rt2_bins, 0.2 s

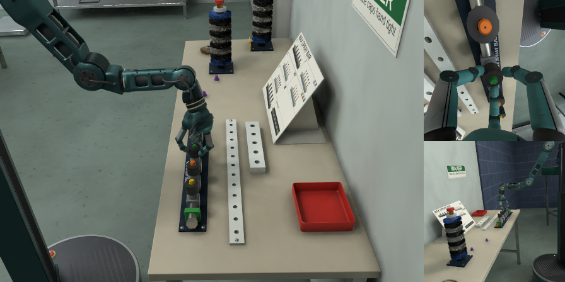R 492 -195 112, -11 19 -98, -46 86 22, 39, tips 0 -30 152, 21 12 152, -25 14 152. Base. Camera 143 -1209 895, 31 75 -58, 92 -40 -3

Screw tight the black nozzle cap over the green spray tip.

0 129 128 127 127 128 188 190 128 128 128 128 128 129 128 128 128 128 128 128
